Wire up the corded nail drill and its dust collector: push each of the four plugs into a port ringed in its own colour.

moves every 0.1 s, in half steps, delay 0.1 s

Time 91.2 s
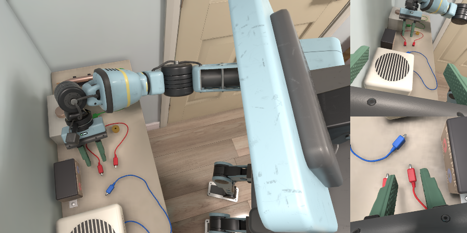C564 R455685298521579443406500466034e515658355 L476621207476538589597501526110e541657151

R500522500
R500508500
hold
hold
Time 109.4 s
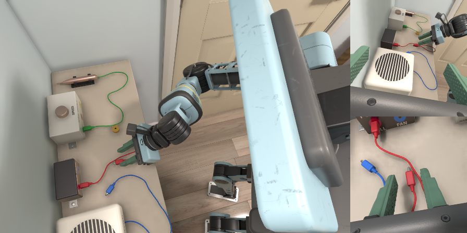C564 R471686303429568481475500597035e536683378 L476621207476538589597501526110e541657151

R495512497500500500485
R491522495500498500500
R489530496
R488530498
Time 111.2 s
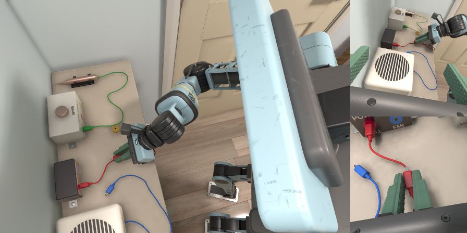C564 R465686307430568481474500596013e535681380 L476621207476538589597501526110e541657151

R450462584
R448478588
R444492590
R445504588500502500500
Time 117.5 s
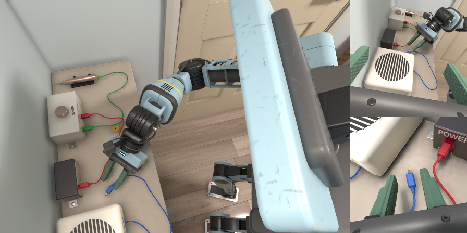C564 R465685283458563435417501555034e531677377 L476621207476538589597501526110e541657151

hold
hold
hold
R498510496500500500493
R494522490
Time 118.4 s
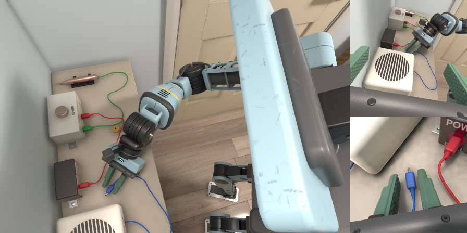C564 R463692280459563434415501553027e532679375 L476621207476538589597501526110e541657151

hold
hold
R500500500500500500473
hold
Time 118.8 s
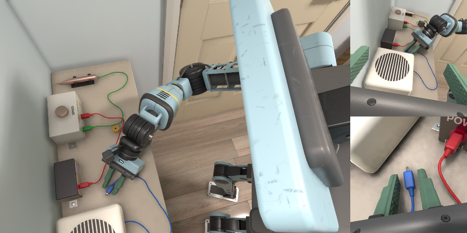C564 R463694280459563434415501553018e532680374 L476621207476538589597501526110e541657151

hold
hold
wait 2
R495482504502506501500
R491466511502512501500
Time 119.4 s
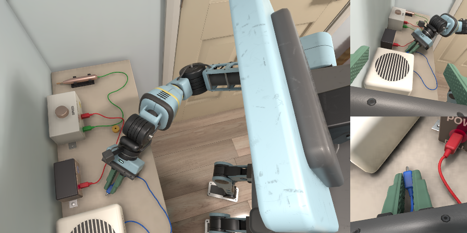C564 R463694280459563434416501554013e532680374 L476621207476538589597501526110e541657151

R486462517500520500500
R479474525498530499500
R473482531500534500500
R469488533500536500500
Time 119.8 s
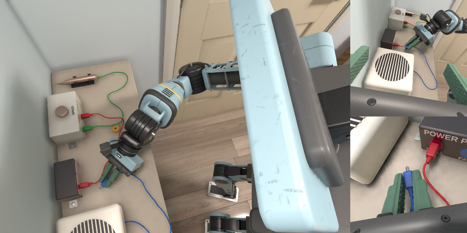C564 R459686286446563444428501570013e531679374 L476621207476538589597501526110e541657151

R468494532500536500500e498502496
R467500534500536500500
R467504534502534501500
R469506530500534500500
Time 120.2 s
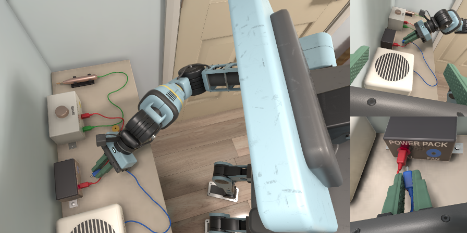C564 R452686293434563460449501586013e531680373 L476621207476538589597501526110e541657151

R473512524500536500500
R477514517500534500500
R483512509502526501500e494502478
R490508501501518503500e493494489
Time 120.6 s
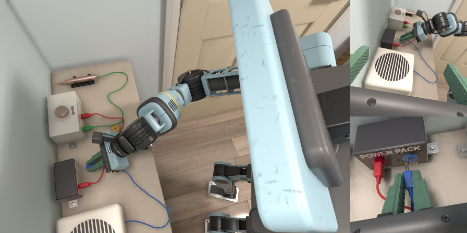C564 R447689297426564477470501596013e530681367 L476621207476538589597501526110e541657151

R496504500500510500500
hold
R500500500500500500500
hold
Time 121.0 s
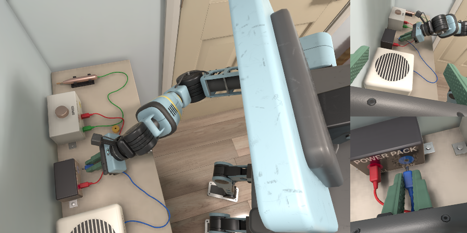C564 R446689297425563480475501597013e529681367 L476621207476538589597501526110e541657151

hold
R494500499
R486500497
R484500496
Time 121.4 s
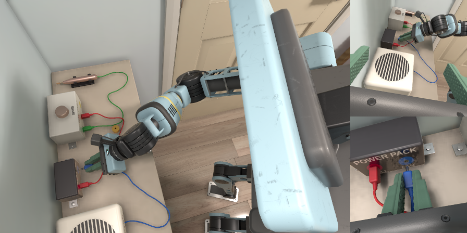C564 R445689297425563480475501597013e529680367 L476621207476538589597501526110e541657151

R488500498
R489500499
R490500497e489486503
R489500496e487480506
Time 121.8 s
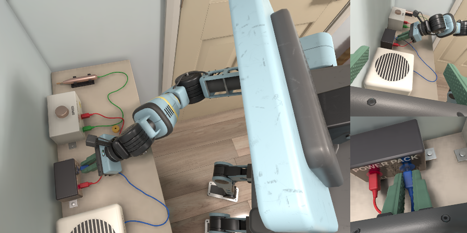C564 R442689296425563480475501597013e527679365 L476621207476538589597501526110e541657151

R486502497e488480505
R484502496
R484502496
R482502495
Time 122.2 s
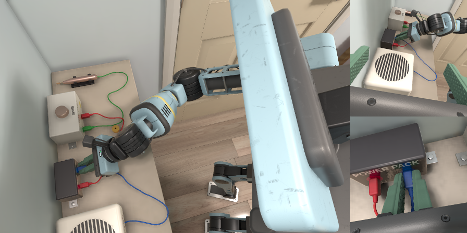C564 R441689295425564480475501597013e526676366 L476621207476538589597501526110e541657151

R478502494
hold
hold
R486502497
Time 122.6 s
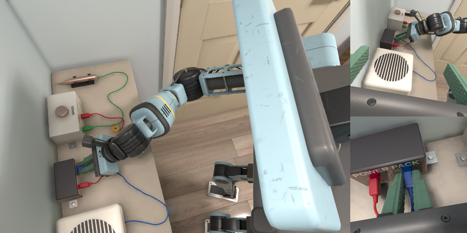C564 R441689295426564480475501597013e526675365 L476621207476538589597501526110e541657151

R492500498
R498500499
R502500501
hold
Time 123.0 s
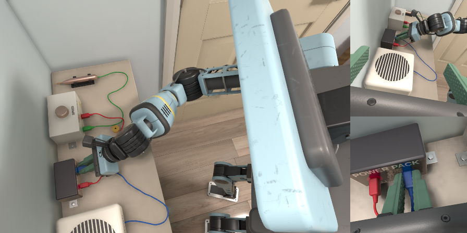C564 R441689295425564480475500597013e526676366 L476621207476538589597501526110e541657151

hold
hold
R503500499
R503500499500500500522
hold
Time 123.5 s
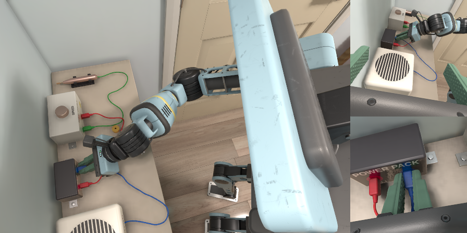C564 R441689295425563480475501597023e526676366 L476621207476538589597501526110e541657151

hold
hold
R508488502
R519466506
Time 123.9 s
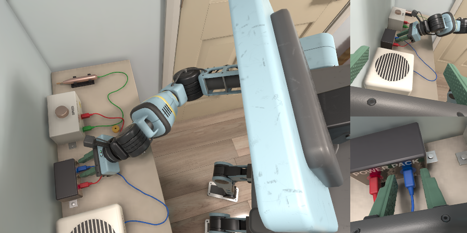C564 R442689296425563480475501597035e526676366 L476621207476538589597501526110e541657151

R533440510
R544424511
R548414513500500500531
R549412514
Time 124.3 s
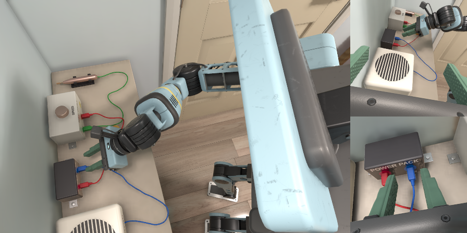C564 R451673298425563480475501597045e525672370 L476621207476538589597501526110e541657151

R544432511
R533466510
R519492506
hold
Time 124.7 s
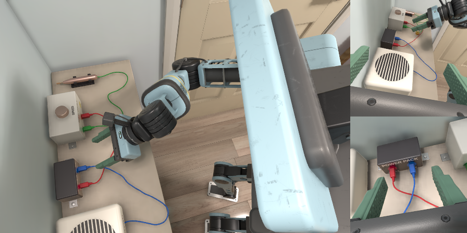C564 R458664300425563480475501597066e524669372 L476621207476538589597501526110e541657151

hold
hold
hold
hold
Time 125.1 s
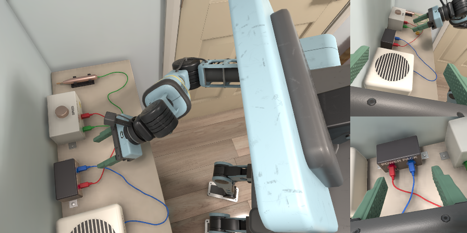C564 R458664300425563480475501597066e524670372 L476621207476538589597501526110e541657151

hold
hold
hold
hold
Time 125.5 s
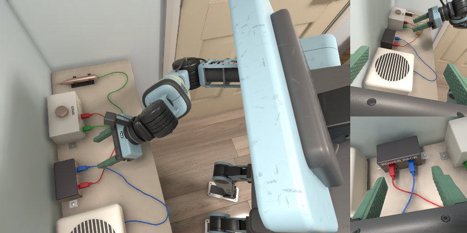C564 R458664300425563480475501597066e524669372 L476621207476538589597501526110e541657151

done
